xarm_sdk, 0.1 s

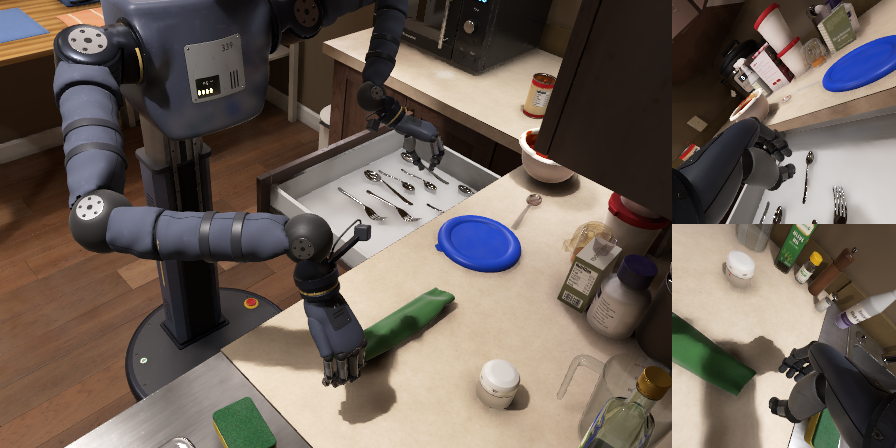R 658 -134 987, -21 0 -98, 98 2 -21, 38, tips 15 20 125, 21 74 125, 4 73 126, -12 74 122, -28 75 109. L 320 465 937, 25 19 -95, -78 -54 -32, 10, tips 15 -34 124, 21 -59 125, 4 -60 125, -12 -60 121, -28 -62 109. Base. Camera 1074 -555 1741, -56 54 -63, 65 76 7
right.set_servo_cartesian([658.0, -133.6, 986.6, -168.0, 0.1, 91.0])
right.set_gripper_position(340)
right.move_thumb(15.1, 20.2, 124.7)
right.move_index(21.2, 73.7, 125.3)
right.move_middle(3.8, 73.4, 125.5)
right.move_ring(-12.3, 73.6, 121.7)
right.move_little(-27.8, 75.4, 109.3)
left.set_servo_cartesian([319.5, 465.2, 937.4, -161.5, 0.5, -55.0])
left.set_gripper_position(89)
left.move_thumb(15.3, -34.4, 124.5)
left.move_index(20.7, -59.2, 125.3)
left.move_middle(4.0, -59.7, 125.4)
left.move_ring(-12.1, -59.7, 121.4)
left.move_little(-27.6, -62.0, 109.2)
base.move(0.0, 0.0, 0.0)

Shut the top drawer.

right.set_servo_cartesian([657.9, -133.5, 986.5, -168.0, 0.1, 91.0])
right.set_gripper_position(344)
right.move_thumb(15.4, 20.1, 124.4)
right.move_index(21.2, 73.9, 126.1)
right.move_middle(3.6, 73.7, 125.8)
right.move_ring(-12.2, 73.7, 121.7)
right.move_little(-27.8, 75.5, 109.3)
left.set_servo_cartesian([267.6, 464.7, 932.2, -161.5, 0.4, -58.5])
left.set_gripper_position(92)
left.move_thumb(15.4, -34.1, 124.5)
left.move_index(20.6, -60.0, 125.6)
left.move_middle(3.8, -59.3, 125.2)
left.move_ring(-12.1, -59.6, 121.5)
left.move_little(-27.5, -61.7, 109.2)
